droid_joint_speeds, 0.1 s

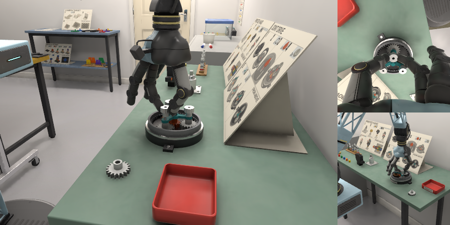R joints 17 31 25 117 -24 36 -119, 629 16 93, 0 0 -100, -80 60 0, 19, tips 0 -23 175, 30 95 176, 0 19 177, -30 94 176. Torso joints 472. Camera 681 -534 313, -7 91 -40, 100 8 1

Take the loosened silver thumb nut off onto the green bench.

[0.17, 0.00, 0.22, 0.00, -0.14, 0.09, -0.65, 0.98, 0.000, 0.000, 0.000, 0.000, 0.000, 0.000, 0.000, 0.000, 0.000, 0.000, 0.000, 0.000, 0.001]
